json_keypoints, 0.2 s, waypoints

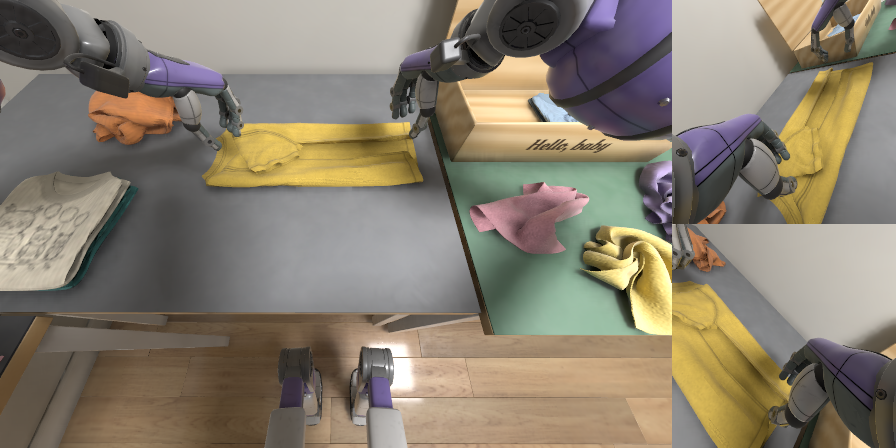R 541 -127 92, 0 0 -100, 94 35 0, 41, tips 15 19 124, 21 75 126, 4 75 125, -12 75 122. L 503 191 92, 0 0 -100, -83 55 0, 27, tips 15 -27 124, 20 -67 125, 4 -70 125, -12 -69 121. Base. Head 0 62. Camera 188 0 360, 47 0 -88, 0 -100 0
{"right": {"points": [540.9, -126.9, 211.9, 512.2, -137.5, 92.0, 569.4, -116.4, 91.9], "thumb": [15.2, 18.8, 124.1], "index": [20.7, 74.9, 125.7], "middle": [4.3, 74.5, 124.9], "ring": [-12.5, 74.9, 121.7]}, "left": {"points": [503.1, 191.0, 212.2, 483.3, 203.7, 92.2, 522.4, 178.0, 92.2], "thumb": [15.2, -26.6, 124.1], "index": [20.5, -66.8, 124.9], "middle": [4.0, -69.9, 125.0], "ring": [-12.5, -68.9, 121.4]}, "base": [0.0, 0.0, 0.000], "head": [-0.001, 1.083]}

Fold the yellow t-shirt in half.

{"right": {"points": [540.9, -126.7, 212.6, 512.4, -137.4, 92.6, 569.6, -116.3, 92.6], "thumb": [15.3, 18.9, 124.2], "index": [20.6, 75.0, 125.2], "middle": [4.3, 74.6, 124.8], "ring": [-12.8, 74.9, 122.0]}, "left": {"points": [517.2, 199.9, 212.2, 500.6, 213.6, 92.2, 533.1, 186.0, 92.2], "thumb": [15.2, -30.6, 123.1], "index": [20.5, -64.8, 124.9], "middle": [4.0, -67.9, 125.0], "ring": [-12.5, -69.5, 121.4]}, "base": [0.1, 0.0, 0.000]}
